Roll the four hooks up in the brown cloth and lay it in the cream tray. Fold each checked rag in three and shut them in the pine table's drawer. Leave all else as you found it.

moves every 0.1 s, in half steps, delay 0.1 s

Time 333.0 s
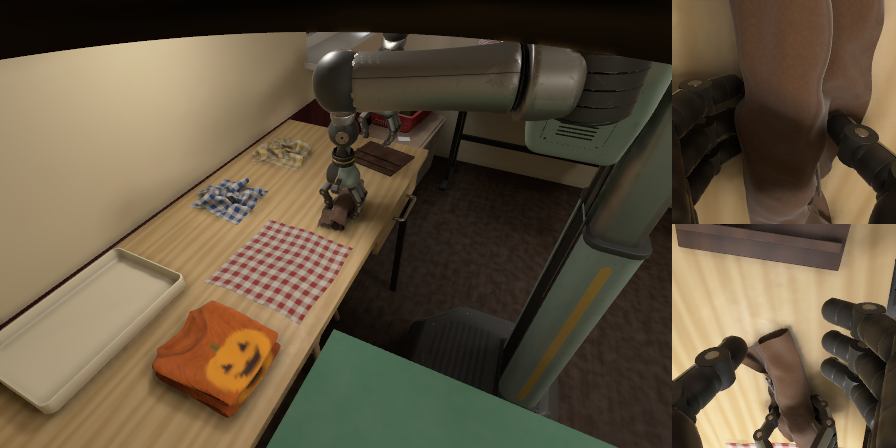C540 R532631510492600504589509454050t500466645i523533647m500533647r477533647e586523550 L505663462502600499406502533056t500538645i523465647m500465646r477465647e503552400

hold
Li500498500m500499500r500499500
Lt500506500i500496500m500496500r500496500
hold
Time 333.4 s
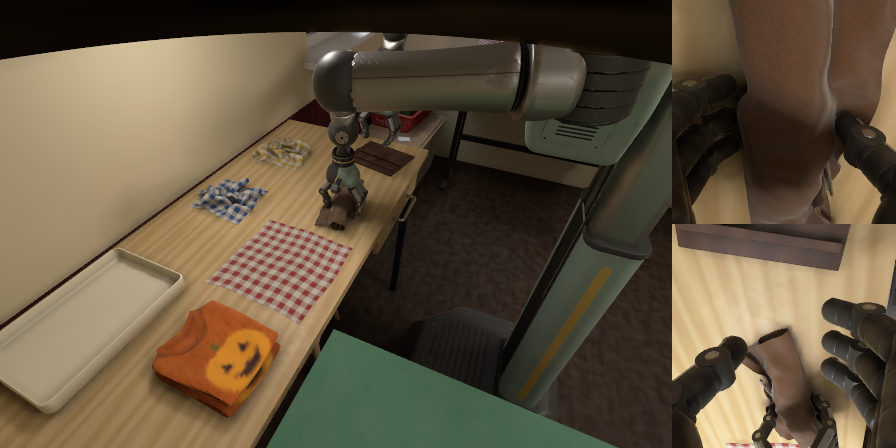C540 R532631510492600504589509454050t500466645i523533647m500533647r477533647e586523550 L505663462502600499406502533065t500544645i523461647m500462647r477461647e503552400

hold
Lt500503500i500498500m500498500r500498500
Lt500505500i500496500m500496500r500496500
L501498497r500496500
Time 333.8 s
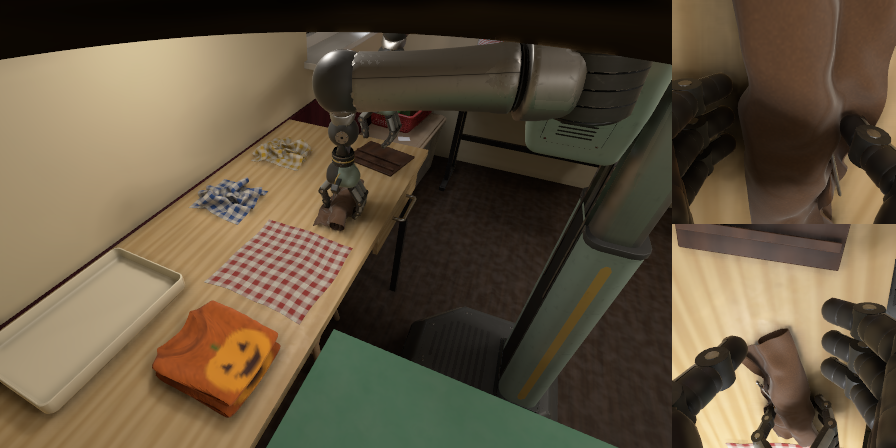C540 R532631510492600504589509454050t500466645i523533647m500533647r477533647e586523550 L505663462502600499406502533073t500548645i523458647m500458647r477458647e503552400

Lt500503500
hold
Lt500500499
Lt500497500
L502498499
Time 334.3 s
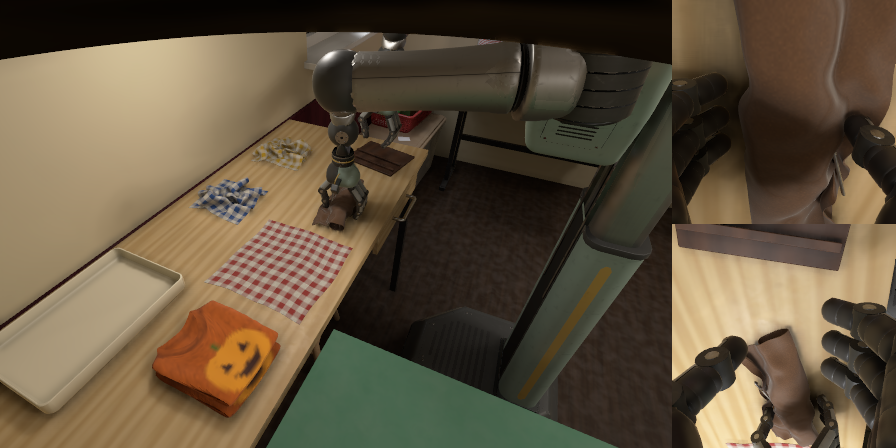C540 R532631510492600504589509454050t500466645i523533647m500533647r477533647e586523550 L505663462502600499406502533078t500551645i523455647m500455647r477455647e503552400

hold
Lt500498500
hold
hold
